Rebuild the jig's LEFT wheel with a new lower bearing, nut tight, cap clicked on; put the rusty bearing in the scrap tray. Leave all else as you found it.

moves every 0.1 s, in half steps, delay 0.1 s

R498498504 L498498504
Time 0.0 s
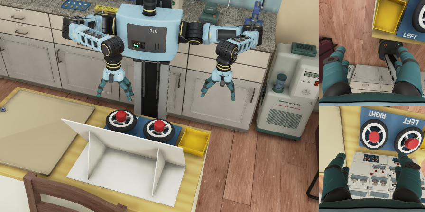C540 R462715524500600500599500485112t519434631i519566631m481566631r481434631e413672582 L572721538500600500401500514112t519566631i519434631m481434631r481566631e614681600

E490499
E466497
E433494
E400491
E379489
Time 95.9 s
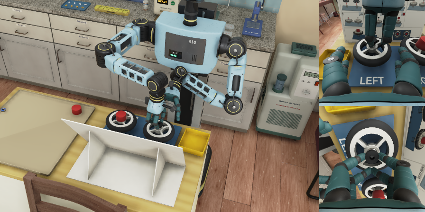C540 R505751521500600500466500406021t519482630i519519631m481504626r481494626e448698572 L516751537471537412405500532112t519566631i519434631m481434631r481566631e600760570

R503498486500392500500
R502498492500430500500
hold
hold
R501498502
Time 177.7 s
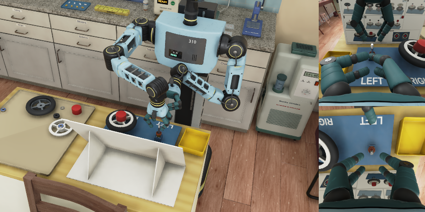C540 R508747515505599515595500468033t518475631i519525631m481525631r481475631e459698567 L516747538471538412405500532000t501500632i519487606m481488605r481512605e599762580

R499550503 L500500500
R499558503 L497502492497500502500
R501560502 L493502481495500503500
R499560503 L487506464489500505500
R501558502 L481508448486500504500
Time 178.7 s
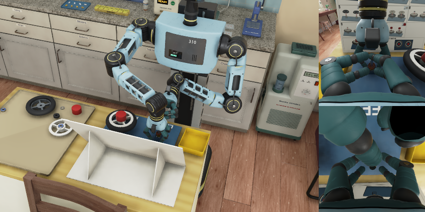C540 R508766515505599515595500469033t518475631i519525631m481525631r481475631e459707568 L511749525470526408405500531000t501500632i519487606m481488605r481512605e599761574

L495518489
hold
L500508500
hold
hold
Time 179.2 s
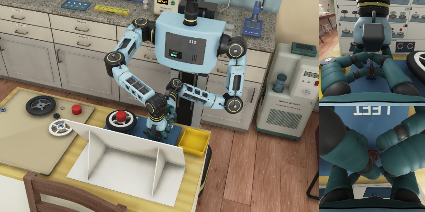C540 R508766515505599515595500469033t518475631i519525631m481525631r481475631e459707568 L510752522469522407405499531000t502499633i519487606m481488605r481512605e600761573

hold
Rt500505500i500496500m500495500r500506500 Lt498501499
hold
Rt500505500i500496500m500495500
Rt500505500i500496500m500495500r500506500 Lt498502500
Rt500505500i500496500m500495500r500506500 Lt498501500
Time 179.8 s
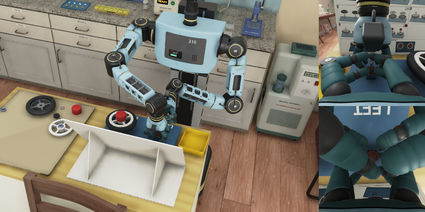C540 R508766515505599515595500469025t518480631i519521631m481521631r481480631e459707568 L510752522469522407405499531000t502499632i519487606m481488605r481512605e600761573

Rt500505500i500496500m500495500r500506500 Lt497501500
Rt500500499i500501500m500495500r500506500 Lt497502500
Rm500495500r500506500
Rm500495500r500506500
Rm500495500r500506500
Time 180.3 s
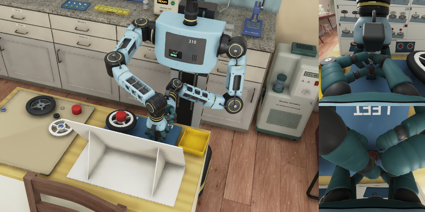C540 R508766515505599515595500469023t518482631i519521631m481514631r481488631e459707568 L510752522469522407405499531000t501499632i519487606m481488605r481512605e600761573

Rt500499501m500495500r500506500
Rm500495500
Rt500499500m500495500
Rt500502500i500498500m500498500r500503499 Lt497502499
Rt500514494i500479492m500481489r500521488
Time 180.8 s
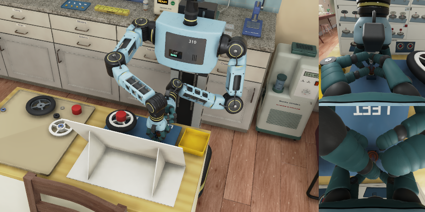C540 R508766515505599515595500469024t518481631i519521631m481508632r481494632e459707568 L510752522469522407405499531000t501499632i519487606m481488605r481512605e600761573

Rt500505500i500495500m500496499r500502499
Rt500506498i500491497m500489495r500511495
Rt500518492i500473487m500472483r500528482
Rt500529483i500458471m500459465r500541464
Rt500531481i500455467m500457461r500542459
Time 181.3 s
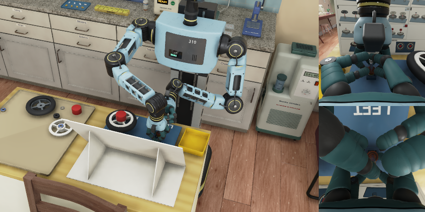C540 R508766515505599515595500469018t518484630i519519631m481506631r481496631e459707568 L510752521469522407405499531000t501500632i519487606m481488605r481512605e600761573

hold
hold
R503492501t500529483r500542460
R503486501
R503478501 Lt497502500
R501472502
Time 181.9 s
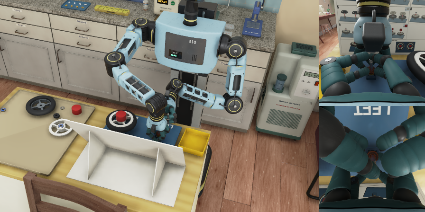C540 R508766515505599515595500469017t518485630i519518631m481506631r481497631e459707568 L510752521469522407405499531000t501499632i519487606m481488605r481512605e600761573

R501466502
R501466502
R501460502
R501462502
R500462500
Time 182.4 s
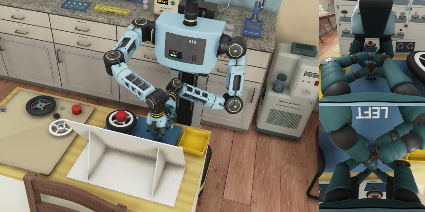C540 R508760515505599515595500469017t518485630i519518631m481506631r481497631e458705568 L510751521469522407405499531000t501499632i519487606m481488605r481512605e600761573

R500464500
R501468502 Lt498503500
R501474502
R501480502
hold
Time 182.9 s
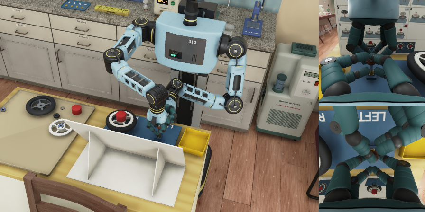C540 R508755515505599515595500469017t518485630i519518631m481506631r481497631e458702568 L510752521469522407405499531000t501500632i519487606m481488605r481512605e600761573

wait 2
R501496502t500527485i500457471m500459465r500540464
R501498502t500522489i500464478m500465473r500535472
Rt500518492i500469484m500470480r500530479
Rt500515494i500473487m500473483r500526483
Rt500513495i500476489m500476486r500524485 Lt497502499
Rt500512495i500478490m500478487r500522486
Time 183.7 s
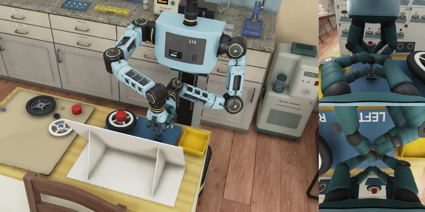C540 R508754515505599515595500469018t518484630i519518631m481506631r481496631e458702568 L510751521469522407405499531000t501500632i519487606m481488605r481512605e600761573

Rt500511496i500479492m500479489r500521488
Ri500481492m500480489r500520489
Rt500510496m500481490r500519489 L501500502t497501500
Ri500482493r500518490 L502490503
Rt500510497m500482491 L504486510503500498500
Ri500483493 L507488522507500496500
L513494539511500495500t499500499
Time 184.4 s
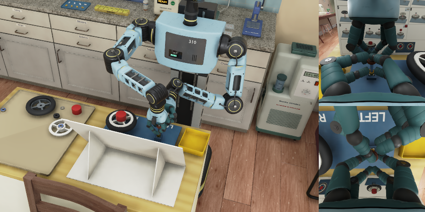C540 R508755515505599515595500469019t518484630i519519631m481507631r481496631e458702568 L510751522469522407405499531000t501501633i519487606m481488605r481512605e600761573

L517500558517500494500t500499499
Rm500483491r500517491 L519504561520500494500e500506526
L517504553516500495500
L513504536511500495500
hold
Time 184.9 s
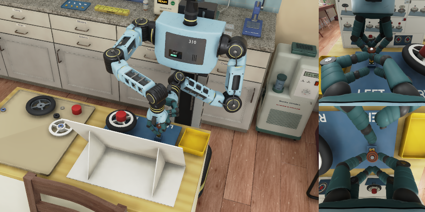C540 R508754515505599515595500469019t518484631i519519631m481507631r481496631e458702568 L513751531470533410405499532000t501500632i519487606m481488605r481512605e600762577

L504500510
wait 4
L501500502
L499500503
hold
Rt501509496i499484493
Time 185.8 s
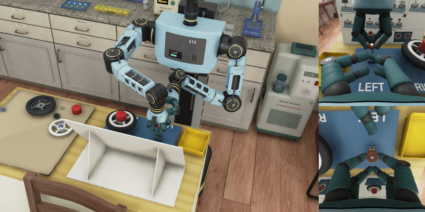C540 R508754515505599515595500469019t518484631i519519631m481507631r481496631e458702568 L514751533471536411405500531000t501500632i519487606m481488605r481512605e600762578

hold
hold
Lt501503501i500498502m500498503r500502503
Lt505519506i500488515m500488516r500512516
Lt511541506i500468525m500468525r500532525
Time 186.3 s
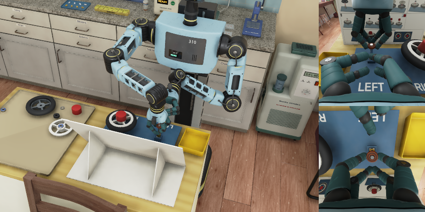C540 R508755515505599515595500469019t519483630i519518630m481507631r481496631e458702568 L514751533471536411405500531000t502501633i519486607m481487607r481513607e600762578

Lt514556500i500456523m500456523r500544523
Lt512547494i500461513m500461513r500539513
hold
Lt504513495i500486499m500485499r500515499
Rm500484491r500516491
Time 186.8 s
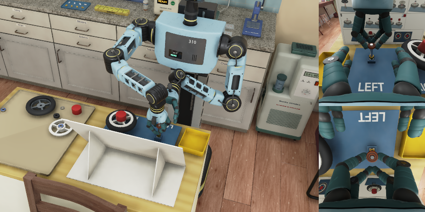C540 R508755515505599515595500469019t519483630i519518630m481507631r481496631e458702568 L514751533471536411405500531107t517563633i519440632m481440632r481560632e600762578

Rm500485491r500515491
Ri500484494m500484491r500516491 L500506500t500496499i500504499m500503499r500496499
Rm500485491r500515491 L499516498t500495500i500504500r500495500
Rt499510497m500484492r500516491 L497528492503500501500i500504500
Rr500515491 L497540488504500500500t500495500i500504500m500504500r500496500
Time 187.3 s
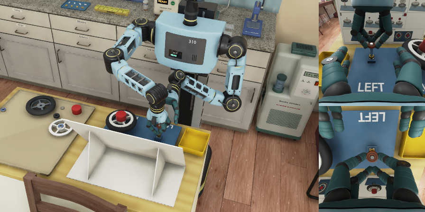C540 R508755515505599515595500469019t519483630i519518630m481507631r481496631e458702568 L514753533471536411405500531107t519562631i519439631m481438631r481562631e600762579

Rm500483492r500517491 L495548484t500495500i500504500m500505500r500496500
L494552480504500500500i500504500m500505500r500496500
L492546472t500496500i500504500m500505500r500496500e501498487
L488532463t500496500i500504500m500505500r500496500e494496480
L486518459502500499500t500496500i500504500m500505500r500496500e490494476
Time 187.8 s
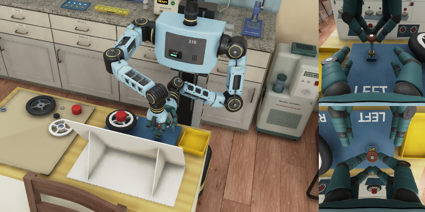C540 R508754515505599515595500469019t518483631i519518630m481507631r481496631e458702568 L512762529471538412405499531095t519555631i519444632m481444631r481556632e602762579

L487508461t500496500i500504500m500505500r500496500
L490502473t500496500i500504500m500505500r500496500
L495500484t500496500i500504500m500505500r500496500
Lt500496500i500504500m500505500r500496500
Lt500496500i500504500m500505500r500496500
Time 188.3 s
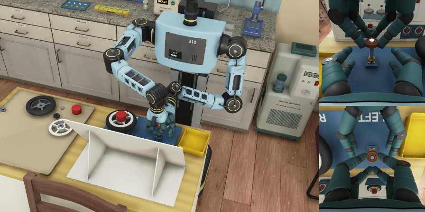C540 R508754515505599515595500469019t518483631i519518630m481507631r481496631e458702568 L510764522471539413405499531083t519549631i519450631m481451631r481550631e600761575

L501498502t500495500i500504500m500505500r500496500
Lt500495500i500504500m500505500r500496500
Lt500495500i500504500m500505500r500496500
Lt500495500i500504500m500505500r500496500
Lt500495500i500504500m500505500r500496500
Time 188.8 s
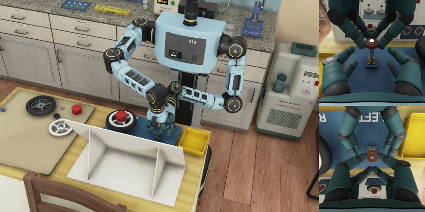C540 R508754515505599515595500469019t518483631i519518630m481507631r481496631e458702568 L510764522471539413405499531071t519542631i519455631m481458631r481545631e600761575

Lt500495500i500504500m500505500r500496500
Lt500495500i500504500m500505500r500496500
Lt500495500i500504500m500505500r500496500
Lt500495500i500504500m500505500r500496500
Lt500495500i500504500m500505500r500496500
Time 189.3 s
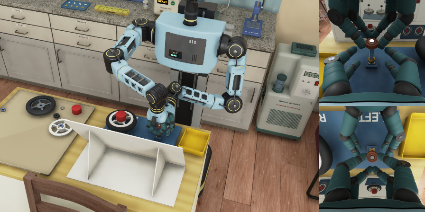C540 R508754515505599515595500469019t518483631i519518630m481507631r481496631e458702568 L510764522471539413405499531058t519535631i519460631m481465631r481540631e600761575

Lt500495500i500505500m500505500r500495500
Lt500495500i500505500m500505500r500495500
Lt500495500i500505500m500505500r500495500
Lt500495500i500505500m500505500r500495500
Lt500495500i500505500m500505500r500495500
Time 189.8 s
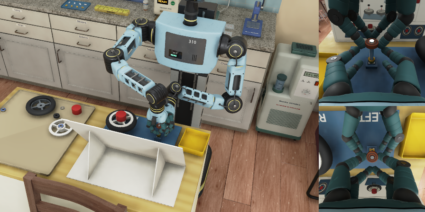C540 R508754515505599515595500469019t518483631i519518630m481507631r481496631e458702568 L510764522471539413405499531045t519527631i519466631m481471631r481534631e600761575

Lt500494500i500505500m500505500r500495500
Lt500495500i500506500m500505500r500494500
Lt500494500i500506500m500505500r500494500
Lt500494500i500506500m500505500r500494500
Lt500494500i500506500m500505500r500494500
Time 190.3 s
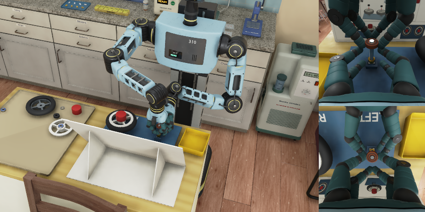C540 R508754515505599515595500469019t518483631i519518630m481507631r481496631e458702568 L510764522471539413405499531029t519519631i519474632m481478631r481526632e600761575

Lt500494500i500506500m500505500r500494500
Lt500494500i500506500m500505500r500494500
Lt500494500i500506500m500505500r500494500
Lt500494500i500506500m500505500r500494500
Lt500494500i500506500m500505500r500494500
